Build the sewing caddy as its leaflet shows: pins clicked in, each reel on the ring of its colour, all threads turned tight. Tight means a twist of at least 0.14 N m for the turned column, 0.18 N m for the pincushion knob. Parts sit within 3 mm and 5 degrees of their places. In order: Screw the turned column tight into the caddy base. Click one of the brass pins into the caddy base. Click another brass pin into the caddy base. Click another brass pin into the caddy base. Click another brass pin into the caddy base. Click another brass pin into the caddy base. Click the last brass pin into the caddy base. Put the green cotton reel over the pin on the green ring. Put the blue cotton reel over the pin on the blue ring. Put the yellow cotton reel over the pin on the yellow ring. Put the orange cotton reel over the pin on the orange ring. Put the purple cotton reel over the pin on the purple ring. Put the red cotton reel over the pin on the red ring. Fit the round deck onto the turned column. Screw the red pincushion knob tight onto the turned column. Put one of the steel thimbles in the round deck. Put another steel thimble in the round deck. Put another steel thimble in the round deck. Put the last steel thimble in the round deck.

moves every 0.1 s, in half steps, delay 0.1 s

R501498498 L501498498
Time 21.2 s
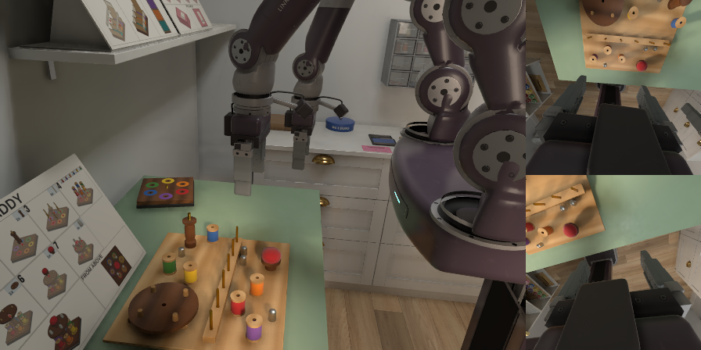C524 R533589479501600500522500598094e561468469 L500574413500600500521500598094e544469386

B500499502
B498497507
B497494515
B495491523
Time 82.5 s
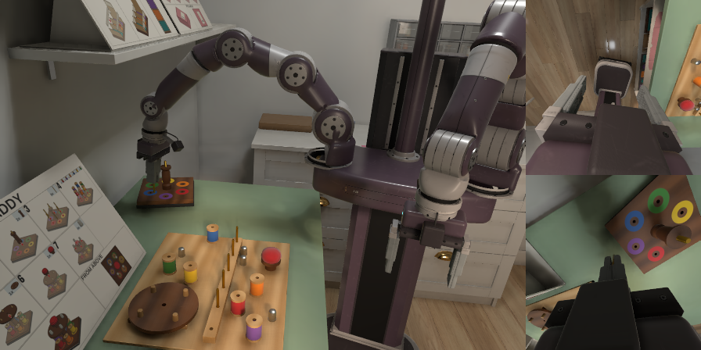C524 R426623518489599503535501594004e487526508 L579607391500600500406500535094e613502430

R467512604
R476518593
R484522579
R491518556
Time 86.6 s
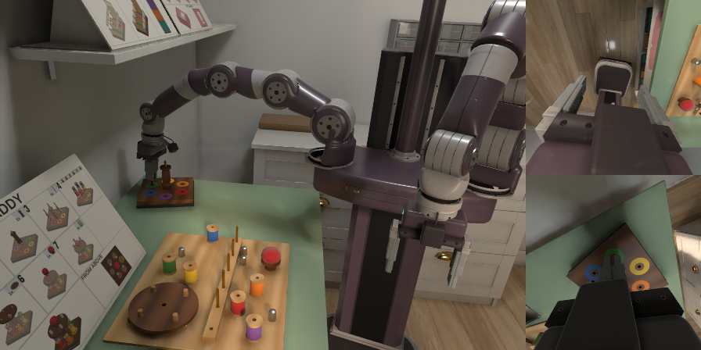C524 R417636545489599504535500594005e481546522 L579607391500600500406500535094e612502430

hold
hold
R501508498
R501504498
R503498499
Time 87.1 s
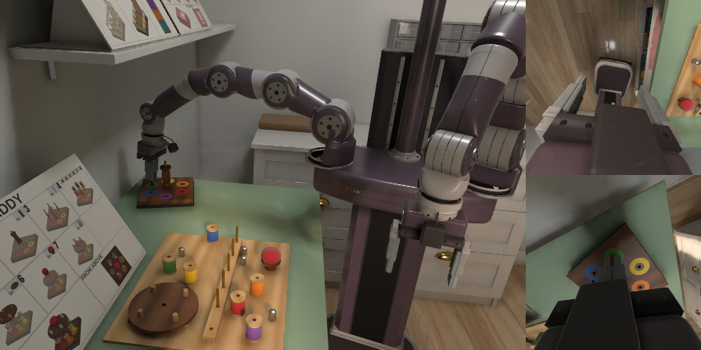C524 R417636545489599504535500594005e481546521 L579607391500600500406500535094e612502430

R503496499
R503494499
hold
hold
R503494499500498500511
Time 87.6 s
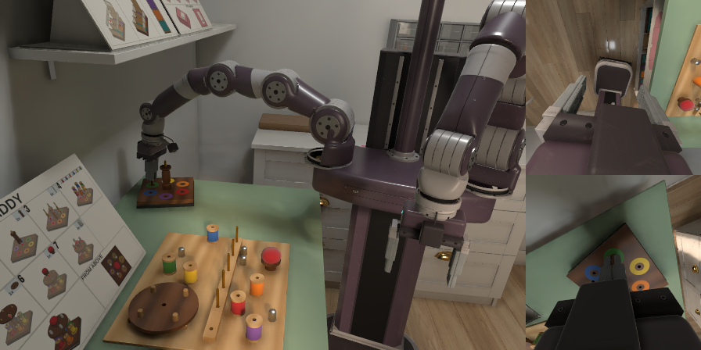C524 R417636545489599504535500594005e481545521 L579607391500600500406500535094e613502430

hold
R503494499500500500500
hold
R503496499
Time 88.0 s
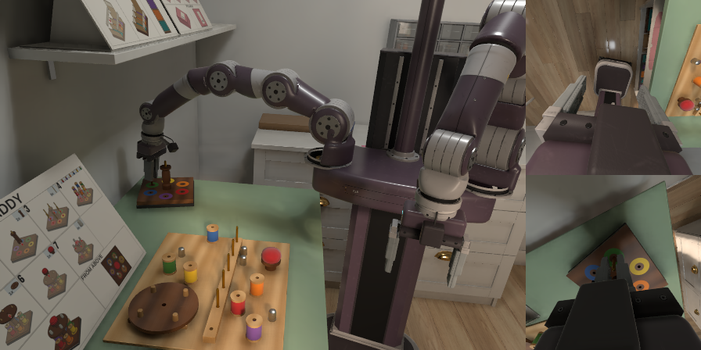C524 R417635545489599504535500594016e481545521 L579607391500600500406500535094e613502430

hold
R502492501
R502480501
R502468501
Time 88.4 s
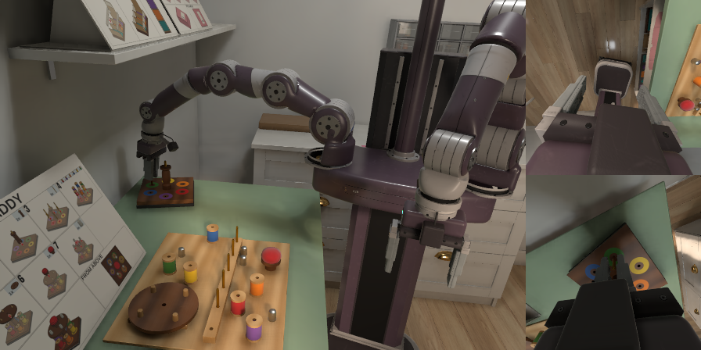C524 R417634545489599504535500594016e482544521 L579607391500600500406500535094e613502430

R503462499
R505466491
R505476477
R507484455
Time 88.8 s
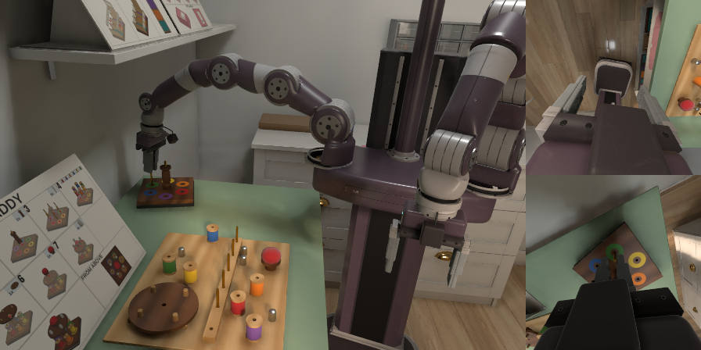C524 R418628544489599504535500594016e483540521 L579607391500600500406500535094e613502430

R510482426
R520482407
R531484397499498497500
R541488396499498497504
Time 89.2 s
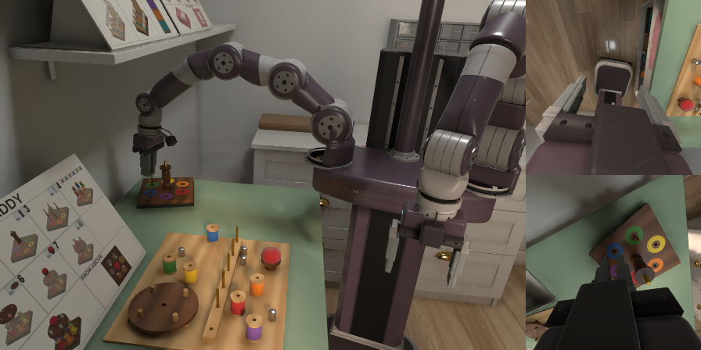C524 R421624525489599505534499594016e485530510 L579607391500600500406500535094e613502430

R545492396498498499500
R551494395498498499500
R554496397
R557496399498498496500
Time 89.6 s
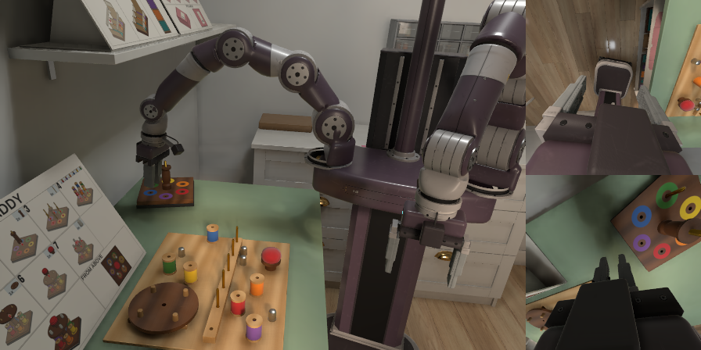C524 R430623506489599505533499594020e489523501 L579607391500600500406500535094e613502430

R557498399498496496500
R557498399
R557498399
R557498399497498498500
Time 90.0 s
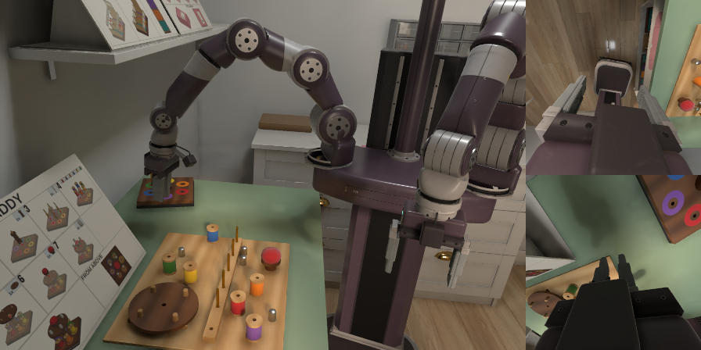C524 R444623482490599504531499595020e497515487 L579607391500600500406500535094e612502430

R557498399
R559500400
R559500400499498497500
R557500399
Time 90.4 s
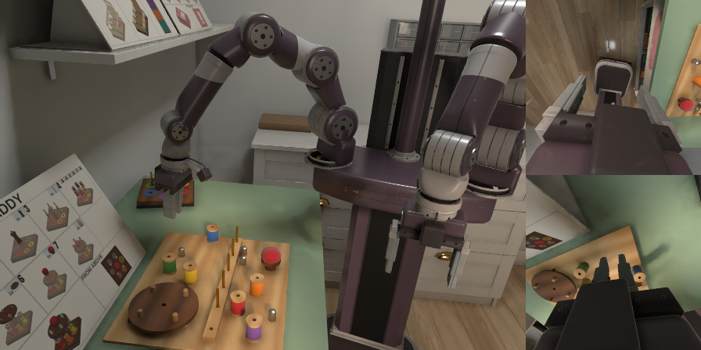C524 R454623464491599504531499595020e502513479 L579607391500600500406500535094e612502430

R559502400498498496500
R560502399497498498500
R559502400497496498500
R557502399
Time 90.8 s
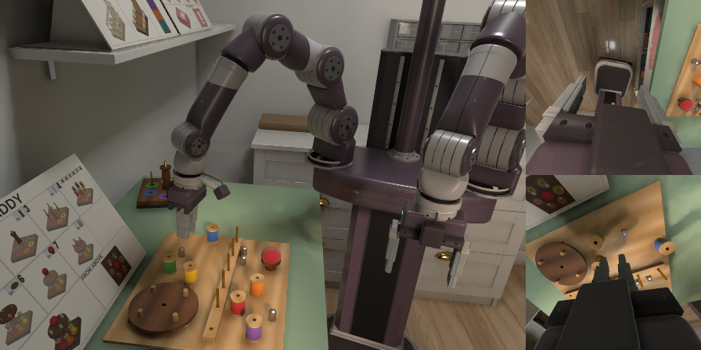C524 R468624440492600503529499596020e509513464 L579607391500600500406500535094e612502430

R557504399
R560504399498498499500
R559504400
R553504410497498498500
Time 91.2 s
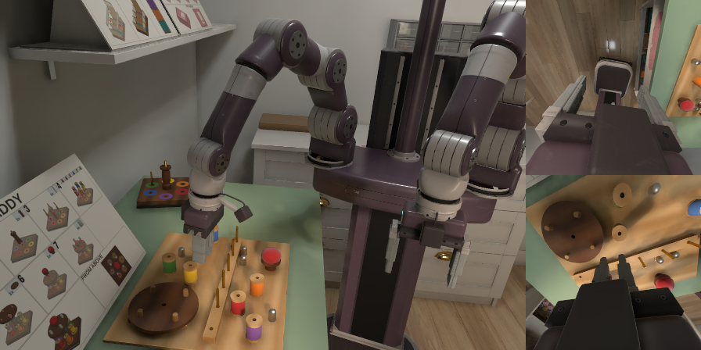C524 R480625420492600503528499596020e516516453 L579607391500600500406500535094e612502430

R543504423
R531504446
R518506471
R509508489
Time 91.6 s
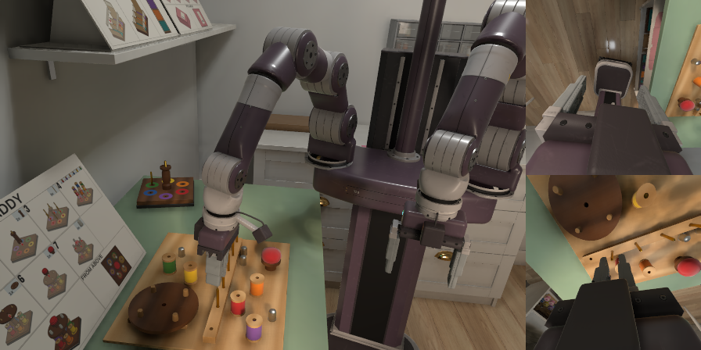C524 R486626408493600502527500596020e519519446 L579607391500600500406500535094e613502430

R502506497
R500502500
hold
hold
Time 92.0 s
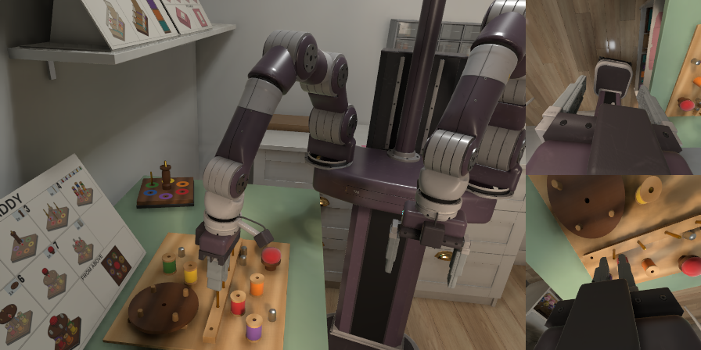C524 R486628407493600502527500596020e519520446 L579607391500600500406500535094e613502430

R502498501
hold
R502504501
R502512501
R502522501
R503534502
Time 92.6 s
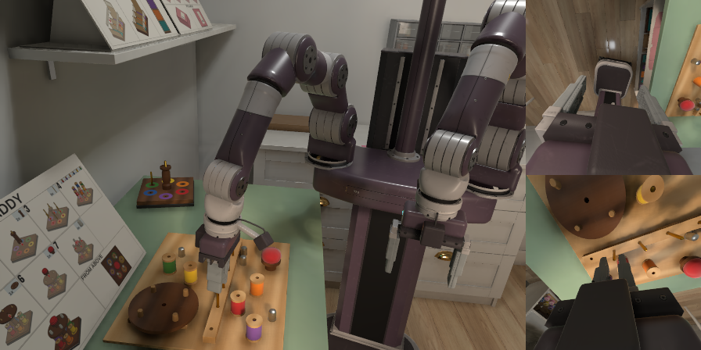C524 R486630407493600502527500596020e518522445 L579607391500600500406500535094e613502430

R503536502
R502530501500500500500
R502516501
R502506501
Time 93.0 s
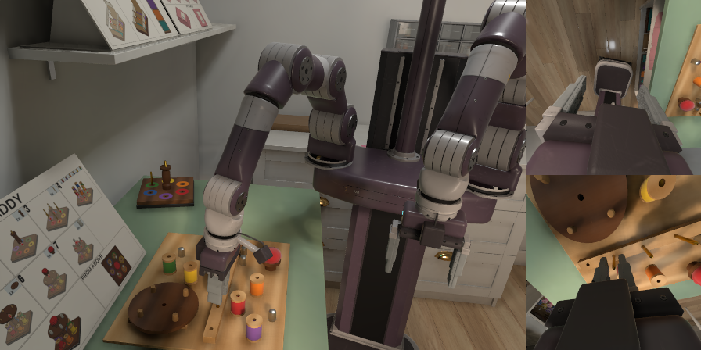C524 R487637407493600502527500596020e517526443 L579607391500600500406500535094e613502430

hold
hold
R502496501500500500480
hold
hold
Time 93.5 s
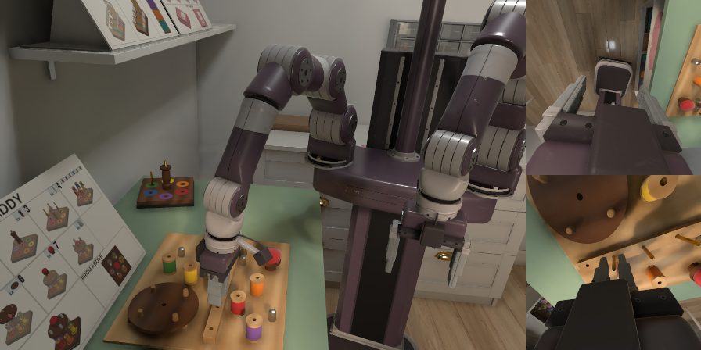C524 R487637407493600502527500596005e517526443 L579607391500600500406500535094e613502430

hold
hold
hold
R502486501
R502474501
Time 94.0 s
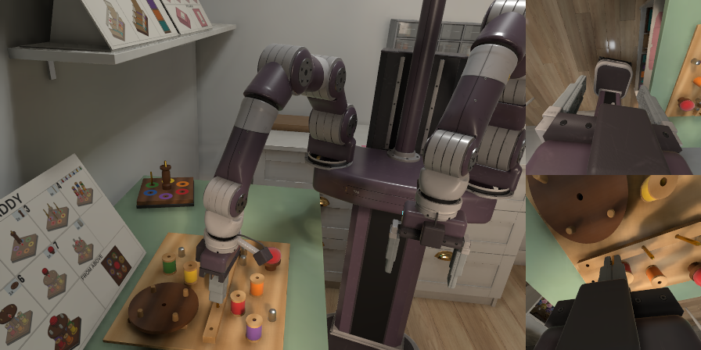C524 R487637407493600502527500596005e517526443 L579607391500600500406500535094e613502430

R502468501
R502468504
R498474515
R490484531
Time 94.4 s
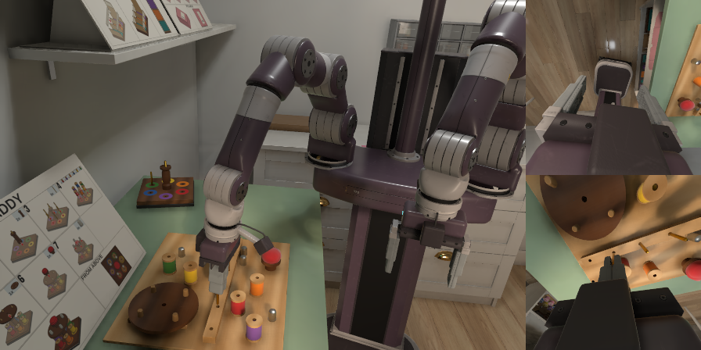C524 R486630408493600502527500596005e518521446 L579607391500600500406500535094e613502430

R480486556
R473482578
R468480593
R464482600
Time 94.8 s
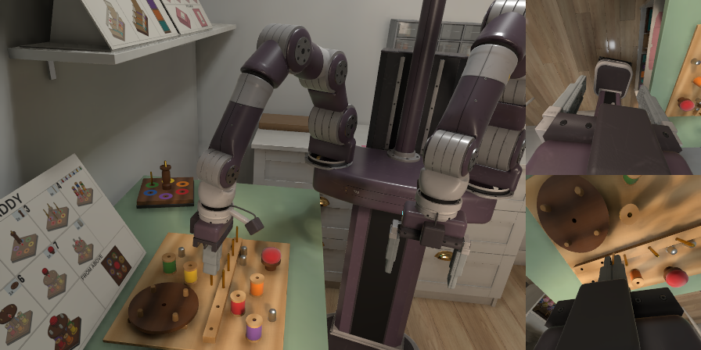C524 R481627423493600501527501596005e515516455 L579607391500600500406500535094e613502430

R460484602
R458488603
R454492601
R452496600
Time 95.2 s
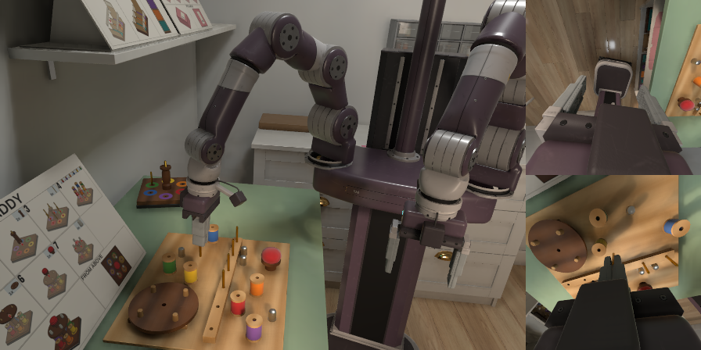C524 R471625444494600501527501596005e510512467 L579607391500600500406500535094e612502430

R450498601
R448500600
R446502598
R446502598
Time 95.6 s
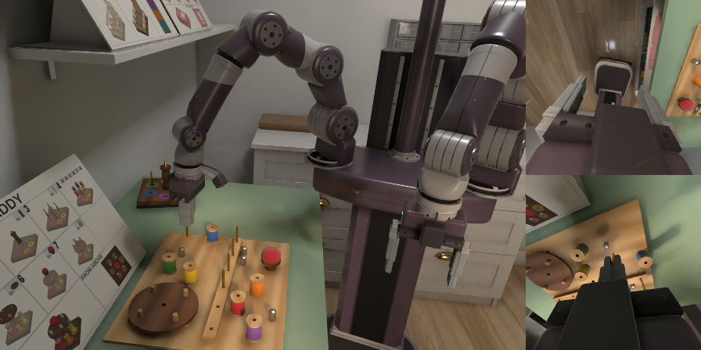C524 R461625462494600501527501596005e505512475 L579607391500600500406500535094e612502430

R446502598
R446502598
R446502598502498501500
R446502598
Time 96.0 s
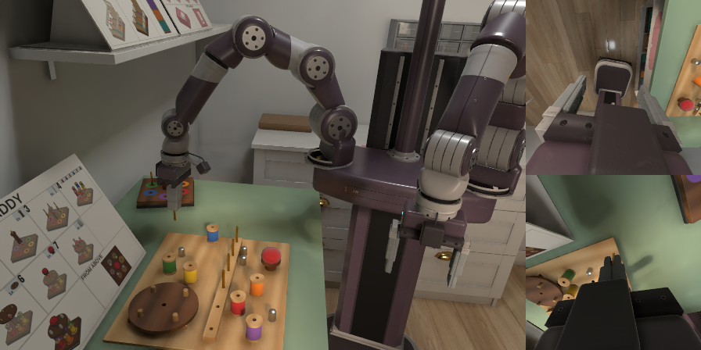C524 R448626484494600501526501596005e497516489 L579607391500600500406500535094e613502430

R446502598
R446504598
R446504598
R447504597
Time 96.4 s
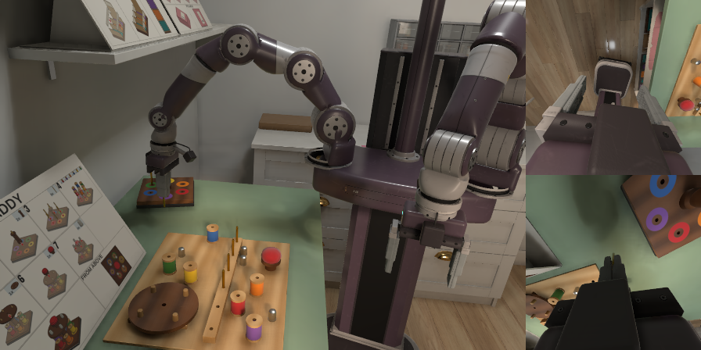C524 R436627504494600501526501597005e490522500 L579607391500600500406500535094e613502430

R446502596
R446502596
R452504586
R461504570
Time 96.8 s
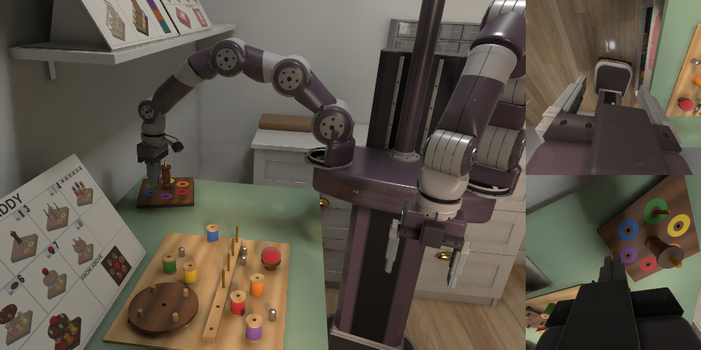C524 R425629523495600501526501597005e484532510 L579607391500600500406500535094e613502430

R474502550
R484502530
R493502515
R497502505
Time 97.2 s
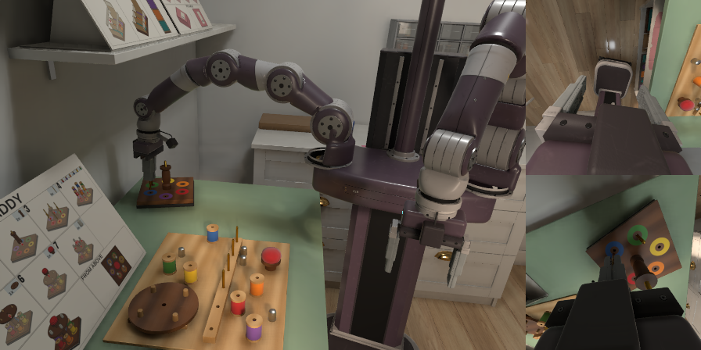C524 R420630531494600501526500597005e482538514 L579607391500600500406500535094e613502430

hold
hold
R503498499
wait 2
R502504501
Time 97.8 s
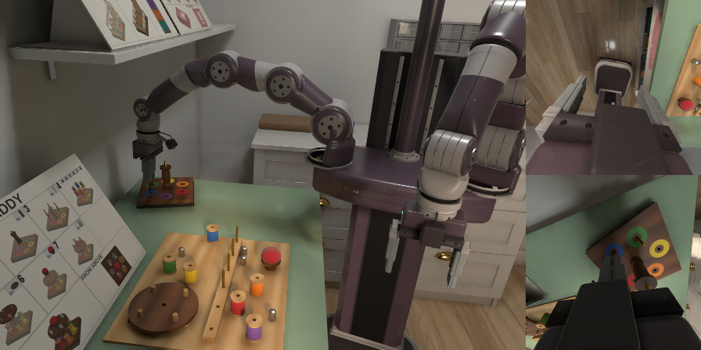C524 R420630531494600502526500597005e482538514 L579607391500600500406500535094e613502430

R503510502
R503512502
R502508501502500501500
R502506501
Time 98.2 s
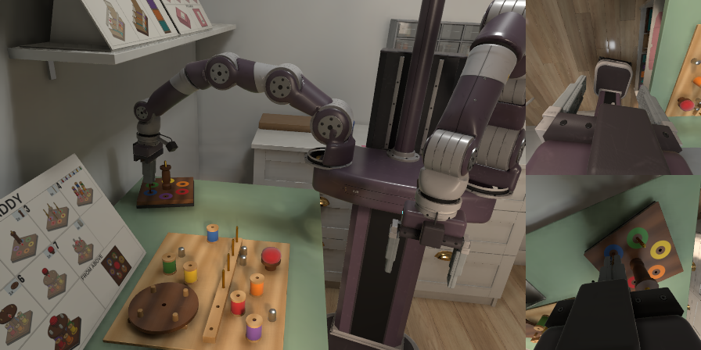C524 R420632531494600502526500597005e482539514 L579607391500600500406500535094e613502430

R503506499
hold
R502504501
hold
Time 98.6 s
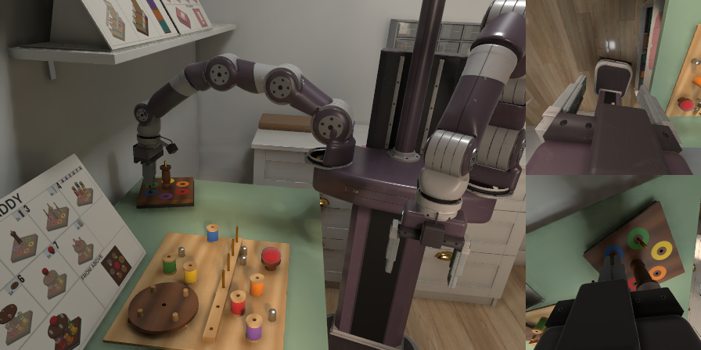C524 R420633531494600502526500597005e481540514 L579607391500600500406500535094e613502430

hold
R502506501
R502512501
R502516501
R502516501
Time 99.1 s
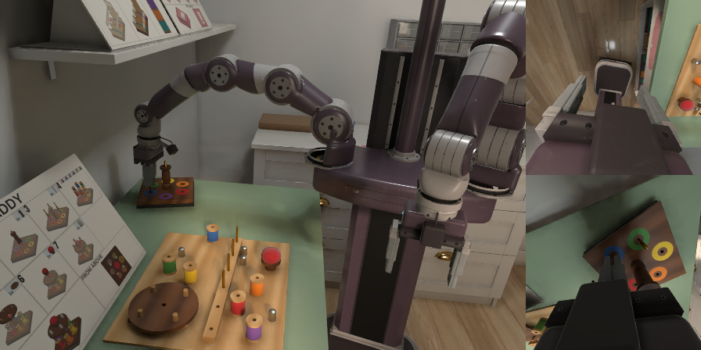C524 R420635531493600502526500597005e481541514 L579607391500600500406500535094e613502430

R502516501
hold
hold
hold
